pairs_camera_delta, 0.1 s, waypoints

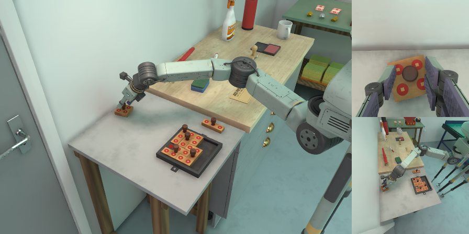R -225 -64 1321, -49 39 78, 58 -52 63, 39. Base. Camera 830, 0 -77 -64

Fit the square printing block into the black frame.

position x=-1 y=+5 z=+5 rotation rx=-0.2 ry=+0.2 rz=+0.7 grip=-39 | base forward=+1 left=+0 turn_left=+0.0
